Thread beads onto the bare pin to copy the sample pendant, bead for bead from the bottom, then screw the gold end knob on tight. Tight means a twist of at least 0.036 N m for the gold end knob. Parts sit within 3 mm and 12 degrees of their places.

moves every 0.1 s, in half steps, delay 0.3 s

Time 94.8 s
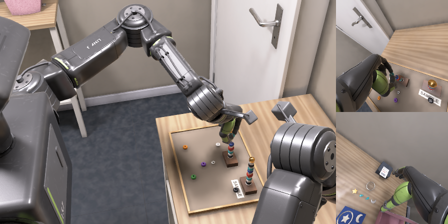C543 R559641331500600500599500517096t515488623i521606624m504606625r487607622l472604602e500632271 L530692422508600495448499414002t518466606i519443608m506455564r489458557l478459552e469624463

hold
hold
hold
Lt500499500i500503499
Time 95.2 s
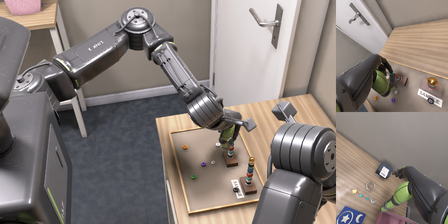C543 R559641331500600500599500517096t515488623i521606624m504606625r487607622l472604602e500632271 L530696422508600495448499414002t518466606i519443608m506455564r489458557l478459552e470626463

L497492499t500500499i500501500
L497472499t500502500i500498500
L497452499t500505501i500496499
L497444499t499508500i499490499m500501503r500500502l500500502
L493450499t500508501m500501506l501502503
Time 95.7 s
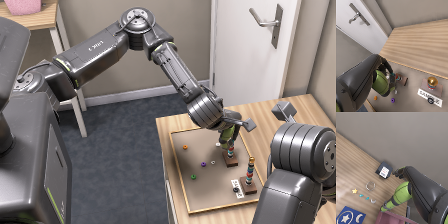C543 R559641331500600500599500517096t515488623i521606624m504606625r487607622l472604602e500632271 L530696422508600495448499414002t518466606i518442609m506455564r489458557l478459552e470626462

L469486495502494504500t500503500i499494500m500501507r500502506l500501503
L445528489504488507500m500500506l501502504e508504494
L441562489504484507500m500500504r500500503e516520488
L454576492504484507500m500500503r500500502l501501503
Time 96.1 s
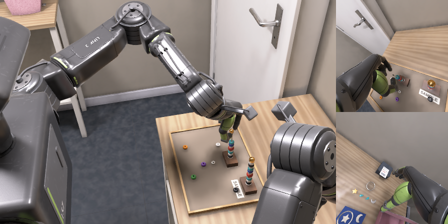C543 R559641331500600500599500517096t515488623i521606624m504606625r487607622l472604602e500632271 L530685422508600495448500414013t517474606i518434608m506456567r490458559l478459554e468621463

L471580496504486507500r500500502
L488574499503488505500l500500502
L496556500502492504500r500500502
L498536501501496502500
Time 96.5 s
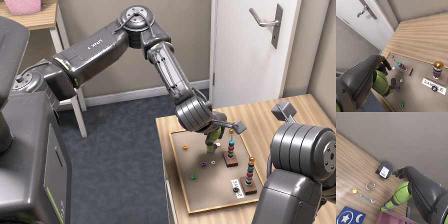C543 R559641331500600500599500517096t515488623i521606624m504606625r487607622l472604602e500632271 L519697420503600498458499409014t517474607i517432608m506457573r490459563l479461558e471625462

L498518501
L498508501
hold
L498500501
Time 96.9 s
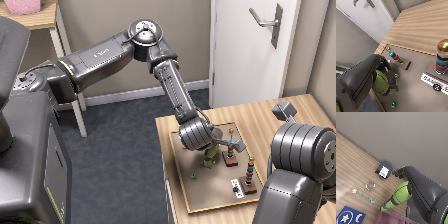C543 R559641331500600500599500517096t515488623i521606624m504606625r487607622l472604602e500632271 L517709420501600499463500407014t517474607i517432608m506457574r490459566l478461560e474633459

hold
hold
L500512500e505502493
L500526500
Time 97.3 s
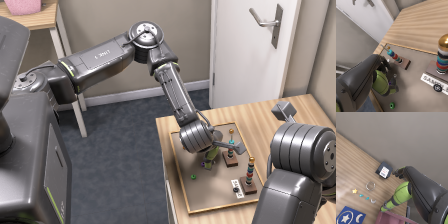C543 R559641331500600500599500517096t515488623i521606624m504606625r487607622l472604602e500632271 L517711420500600499463500407014t517474607i517432608m506457574r490459566l478461560e474634459

L499522498
L496512502
hold
hold
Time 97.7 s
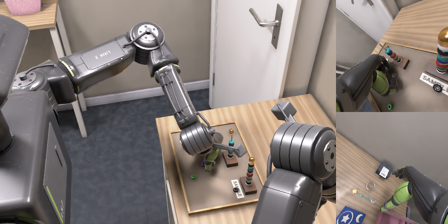C543 R559640331500600500599500517096t515488623i521606624m504606625r487607622l472604602e500631271 L518714420501600499463500407014t517474607i517432608m506457574r490459566l478461560e475635458

hold
Lt500495500i500504501
hold
Li500505501
L496500500i501505500
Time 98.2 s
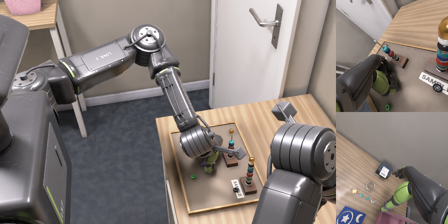C543 R559641331500600500599500517096t515488623i521606624m504606625r487607622l472604602e500632271 L518715420501600499463500407014t517474607i517432607m506457574r490459566l478461560e475636458

Lt500499500i501505500
Lt500499500i501505500
Lt500498500i500505501
Lt500497500i500504501
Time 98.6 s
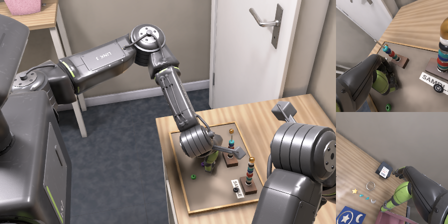C543 R559641331500600500599500517096t515488623i521606624m504606625r487607622l472604602e500632271 L517715420501600499463500407006t518469607i518438608m506457574r490459566l478461560e475636458

Lt500496500i500505501
Lt500496500i501505500
Lt500500499i500501499
Lt500498498i500503498m500500498r500500498l501500498
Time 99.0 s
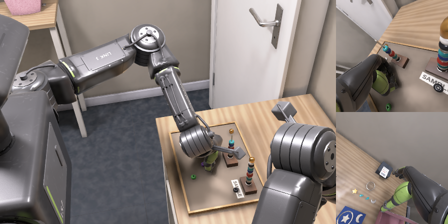C543 R559641331500600500599500517096t515488623i521606624m504606625r487607622l472604602e500632271 L517715420501600499464500407001t518467607i519443608m506457574r490459566l478461560e475636458

Lt500497497i500503497m500500497r500500497l501500497
L497500499i501504498m500500497
Lm500500497r500500497l501500497
Lm500500497r500500497
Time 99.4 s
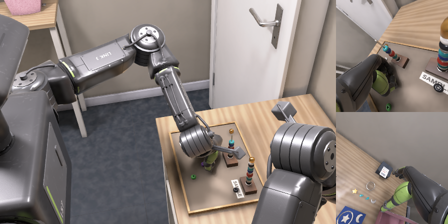C543 R559641331500600500599500517096t515488623i521606624m504606625r487607622l472604602e500632271 L517715420501600499464500407001t517466606i519444608m507457573r490459565l479461559e475636458

Lm500500497l500500498
Lm500500497r500500497l500500498
L497498499
L497492499m500500497r500499498l500499498
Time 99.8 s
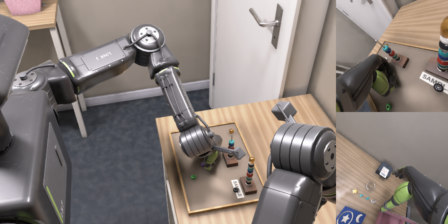C543 R559641331500600500599500517096t515488623i521606624m504606625r487607622l472604602e500632271 L517715420501600499464500407000t517466606i519444608m507457569r490460561l479461555e475636458

L500480500
L499448503500504500500
L499416503500510500500t501497499m500499499r500499499l500499499
L508402503500512500500e482442513
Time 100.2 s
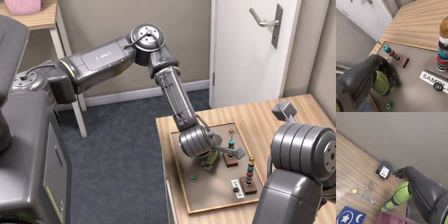C543 R559641331500600500599500517096t515488623i521606624m504606625r487607622l472604602e500632271 L517714420500600499463499407000t517466606i519444608m507457566r490459559l479460553e475636458

L521404505500514500500e484444508
L533416508500514500500e487456504
L539432512500512500500
L538450508500510500500
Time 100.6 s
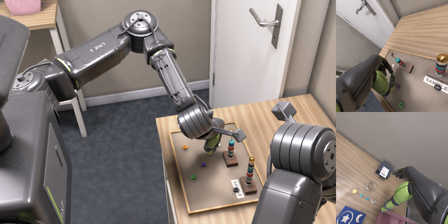C543 R558641331500600500599500517096t515488623i521606624m504606625r487607622l472604602e500632271 L519697421501600499457500410001t518466606i519444608m507456564r490458558l478459552e472627461

L529464506500506500500
L521478501502504499500
L513488500
L507496501
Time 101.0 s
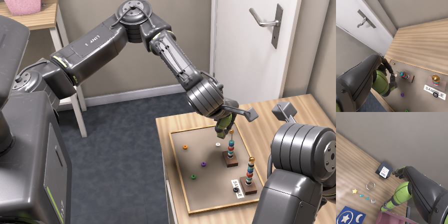C543 R559641331500600500599500517096t515488623i521606624m504606625r487607622l472604602e500632271 L527684422500600499450499414001t518466606i519444608m507456564r490458558l478459552e469620462

L501502502
hold
L497502499
hold
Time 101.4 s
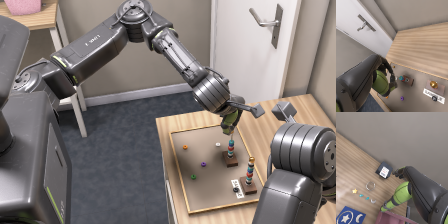C543 R559641331500600500599500517096t515488623i521606624m504606625r487607622l472604602e500632271 L530682423500600500449500414001t518466606i519444608m507456564r490458558l478459552e470619460

hold
hold
L497506499
L497514499
L497514499
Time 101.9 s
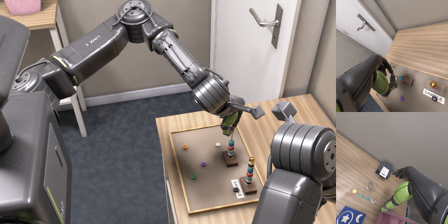C543 R559641331500600500599500517096t515488623i521606624m504606625r487607622l472604602e500632271 L530683423500600500449500414001t518466606i519444608m507456564r490458558l478459552e470619460

L499510498
L500510500
L498512501
L497516499
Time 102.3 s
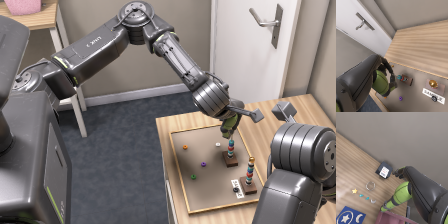C543 R559641331500600500599500517096t515488623i521606624m504606625r487607622l472604602e500632271 L530686422500600500449500414001t518466606i519444608m507456564r490458558l478459552e470620460

L496522500
L498520501
L498516501
L498512501e503502496
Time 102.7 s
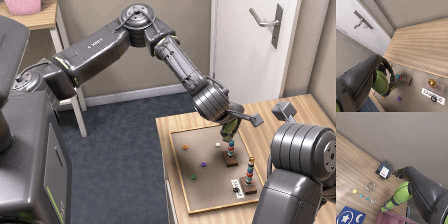C543 R559641331500600500599500517096t515488623i521606624m504606625r487607622l472604602e500632271 L530689422500600500449500414001t518466606i519444608m507456564r490458558l478459552e471622460

L498510501
L499504498
hold
L498498501
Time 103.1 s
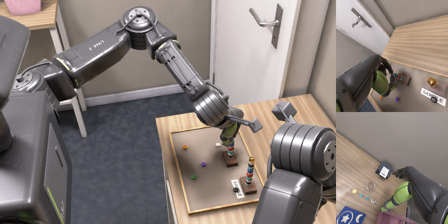C543 R559641331500600500599500517096t515488623i521606624m504606625r487607622l472604602e500632271 L530693423500600500448500414001t518466606i519444608m507456564r490458558l478459552e472624460

hold
Lt500498499
Lt500499500i500501500
L498488501t500501500i500499500
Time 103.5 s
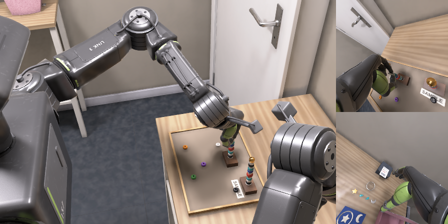C543 R559641331500600500599500517096t515488623i521606624m504606625r487607622l472604602e500632271 L530694422500600500449500414001t518466606i519444608m507456564r490458558l478459552e472624460

L498450501t500503500i500496500
L499420494500498500500t500506500i499494500
L497444463499488498500t500508501i499489500m500501504r500500502l500501503e515472468
L496494433498474496500t499505501m500500506r500500504l500501504e543496438
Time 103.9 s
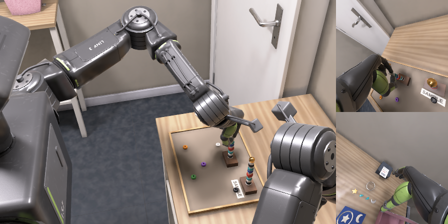C543 R559641331500600500599500517096t515488623i521606624m504606625r487607622l472604602e500632271 L530692423500600500449500414001t518466606i519444608m507456564r490458558l478459552e472624460

L499540429499466498500t499502500i499495500m500500506r500501504l500501503e552524430
L500564437499466498500m500500506e549542431
L500574446498466496500r500500502l500500502e542552432
L499570449500466496500r500500502l500500503e536552433
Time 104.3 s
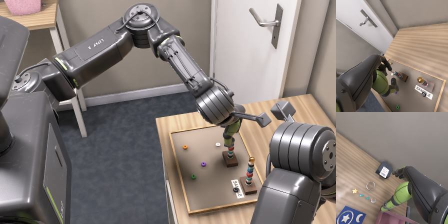C543 R558640331500600500599500517096t515488623i521606624m504606625r487607622l472604602e500632271 L530684413502600499460500408014t518474607i518433608m507456569r490458561l478460555e475619454

L495566453498468496500r500500502l501500502e531552436
L494560456498472496500r500500502l501500502
L497548470499480498500r500500502
L498532483499488498500
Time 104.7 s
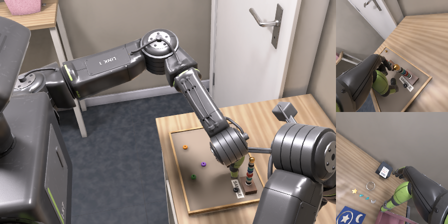C543 R559641331500600500599500517096t515488623i521606624m504606625r487607622l472604602e500632271 L530700401504600500485500401014t517474607i517433608m507456574r490459563l478460558e484629439

L497518495r500501501
L497510499
L498504501
hold
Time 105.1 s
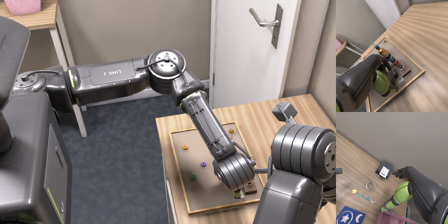C543 R559641330500600500599500517096t515488623i521606624m504606625r487607622l472604602e500632271 L530710395506600500498500400014t517474607i517433608m507456574r490459566l479460559e487637430

hold
L496512502
L496522502
L498520501
